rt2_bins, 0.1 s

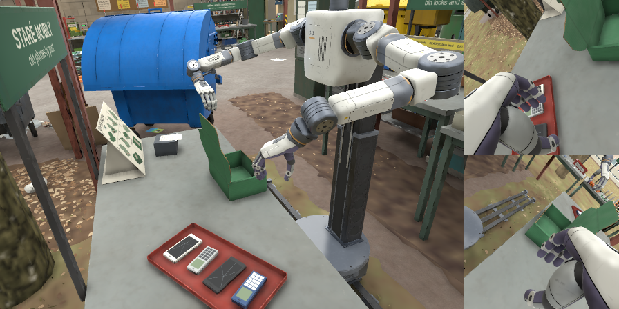R 509 -356 1020, -3 14 -99, -22 96 14, 52, tips 15 13 124, 21 80 125, 4 80 126, -13 80 121, -28 83 109. L 531 431 1050, 2 -3 -100, -75 67 -4, 52, tips 15 -13 124, 21 -80 126, 4 -80 126, -12 -81 122, -27 -82 109. Base. Camera 865 1116 1499, -26 -85 -45, -94 32 -6

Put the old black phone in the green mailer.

0 128 128 128 128 128 128 117 128 128 128 128 128 128 128 128 128 128 128 128 128 128 128 133 146 134 129 129 139 118 128 128 128 128 128 128 128 128 128 128 128 128 128 128 128 128 128 128
